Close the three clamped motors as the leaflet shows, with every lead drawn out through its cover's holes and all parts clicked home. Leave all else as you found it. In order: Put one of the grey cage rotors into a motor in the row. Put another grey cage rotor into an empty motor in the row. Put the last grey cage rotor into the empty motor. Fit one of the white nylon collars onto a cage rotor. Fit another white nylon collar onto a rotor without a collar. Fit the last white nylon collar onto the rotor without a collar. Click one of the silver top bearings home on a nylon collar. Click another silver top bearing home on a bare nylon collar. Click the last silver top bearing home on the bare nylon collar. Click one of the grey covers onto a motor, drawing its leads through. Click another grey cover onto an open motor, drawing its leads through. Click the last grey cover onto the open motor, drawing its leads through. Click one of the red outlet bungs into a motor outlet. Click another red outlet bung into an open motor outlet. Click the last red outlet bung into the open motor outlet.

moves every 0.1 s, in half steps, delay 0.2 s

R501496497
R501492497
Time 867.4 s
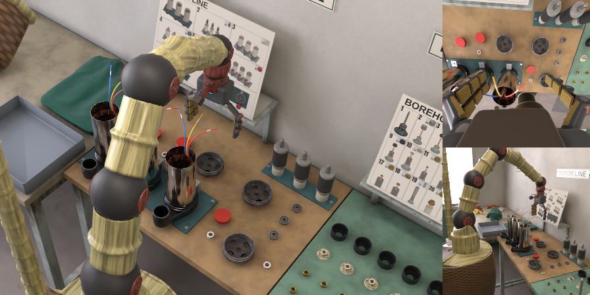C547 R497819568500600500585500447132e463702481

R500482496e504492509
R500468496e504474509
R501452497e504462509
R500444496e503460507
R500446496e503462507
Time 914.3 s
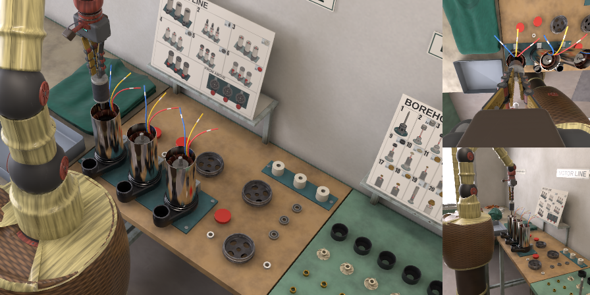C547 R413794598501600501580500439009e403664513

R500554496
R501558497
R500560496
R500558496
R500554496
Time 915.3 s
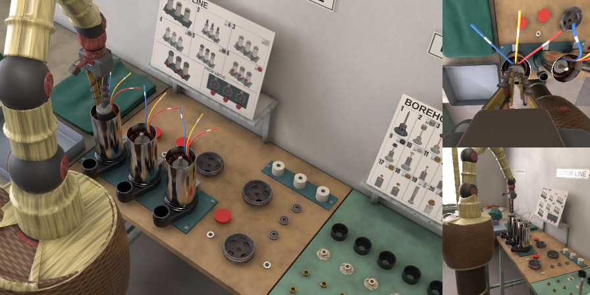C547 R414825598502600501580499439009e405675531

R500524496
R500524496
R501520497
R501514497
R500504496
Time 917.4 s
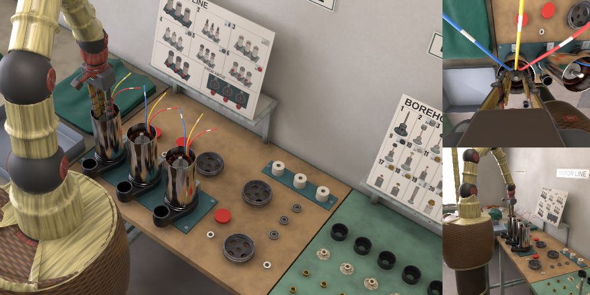C547 R414836598502600501580499439028e406681538

R501462497502502499500
R501444497500506500500
R502430499500514500500
R505426502500522500500
R508422507498530501500
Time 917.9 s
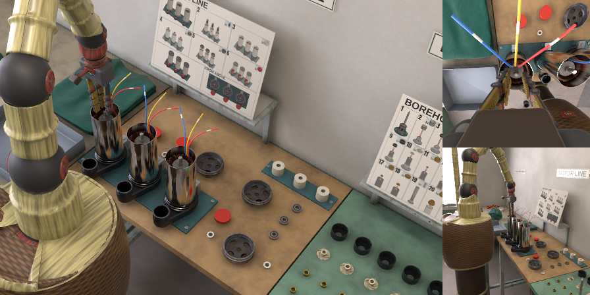C547 R414825598502600502577499436028e405675531

R513422511497536499516
R522428522497538499500
R530442534497538499500
R540460544497538499500
R546476550499538498500
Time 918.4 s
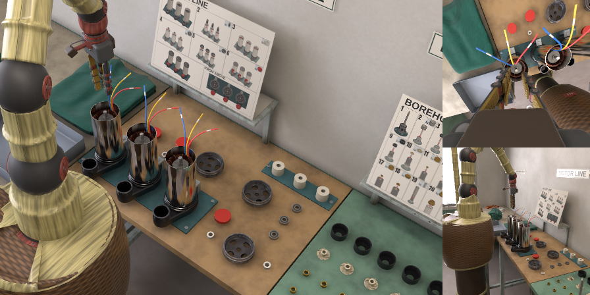C547 R418807603503600500553498415028e405670525

R551492552500536500500
R555502550502536499500
R555512542501536497500
R553520534501536497500
R552534528501536497500
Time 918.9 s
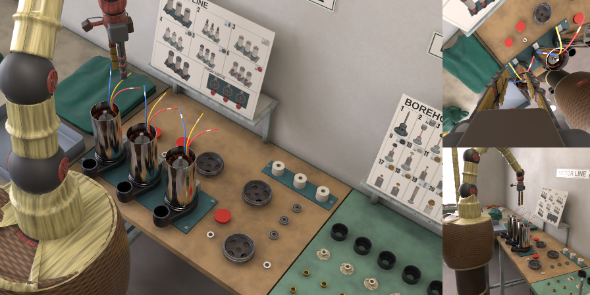C547 R431806617503600497522497402044e411675536

R551544522501538497500
R549554514501538497500
R546558509501536497500
R540562503501536497500
R536564498501538497500
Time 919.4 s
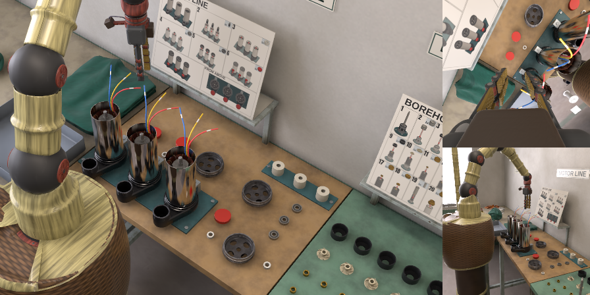C547 R445818623503600495488496401044e419685547

R534566495503538496500
R530568492502536495500
R527568487500536496500
R523568483501538497500
R521566479503536496500
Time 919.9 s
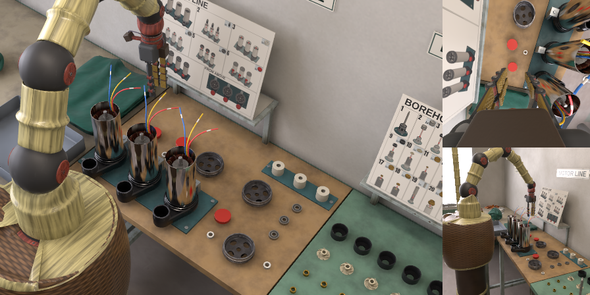C547 R453835623504600494458496409044e426696555

R516562475503534496500
R511552474501530497500
R508544473501526497500
R504542470501526497500
R501548461500530496500
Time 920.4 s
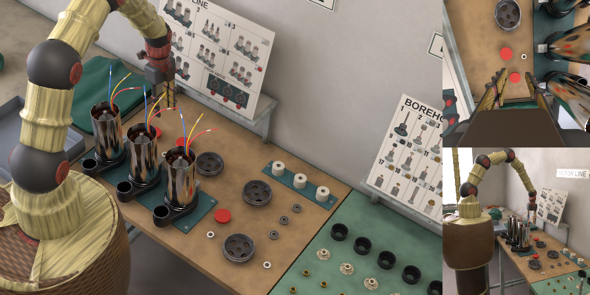C547 R457852618504600493432497426044e430704559

R501554456500532496500
R501554456501534497500
R498552460501530497500
R500546470501524497500
R499536482501516497500
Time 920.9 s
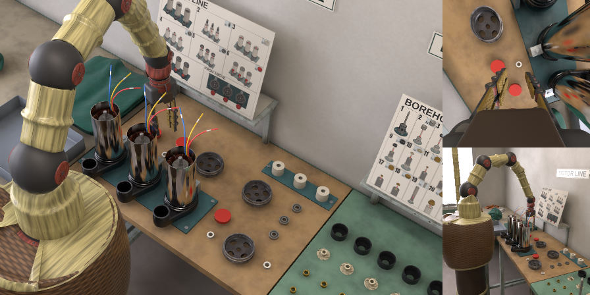C547 R458866609504600491414499448044e433711560

R500524491501510497500
R499512494
R500502496500502500500
hold
hold
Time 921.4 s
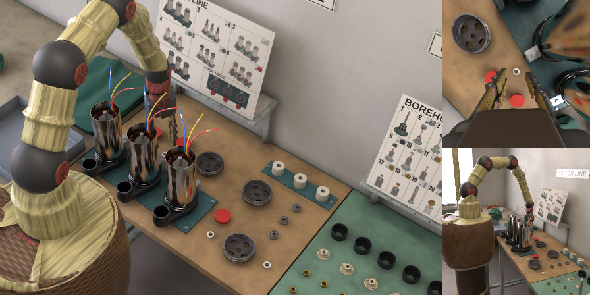C547 R457874605505599491409500458044e434715562

hold
hold
R499504498
R499516498
R499530498
R500538500
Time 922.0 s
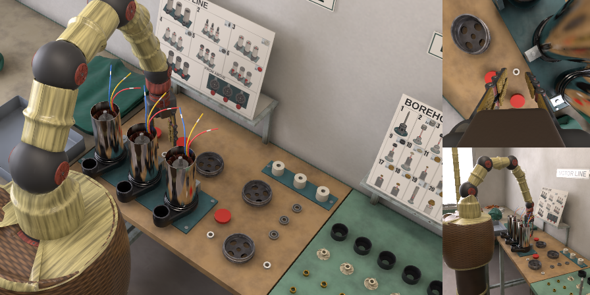C547 R457875606505599491409500458044e434717563

R500538500
R502534499
R501526497
R500518496
R501508497
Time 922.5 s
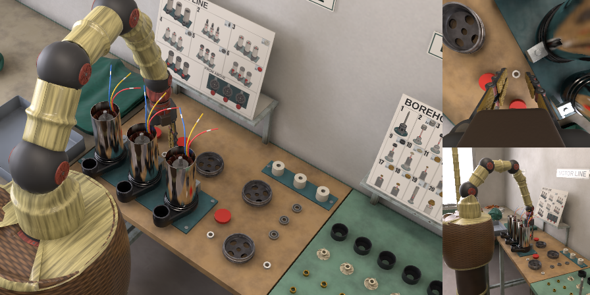C547 R457885606505599490409500458044e435725566

hold
hold
R499496498500500500472
hold
hold
